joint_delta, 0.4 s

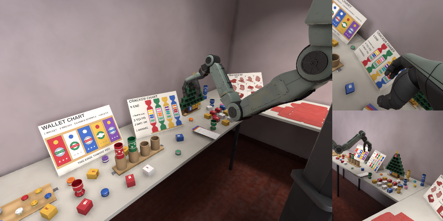R joints -19 40 94 18 -101 -22, 676 293 329, 0 0 -100, 64 77 0, 62, tips 19 16 149, 31 96 150, 8 97 150, -14 49 79. Torso joints 699. Base. Camera -432 493 727, 91 -2 -42, -3 -100 -2

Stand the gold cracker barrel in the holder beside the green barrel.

R499500499499501500501t500499500i500500500m500500500r500500499 B462503393
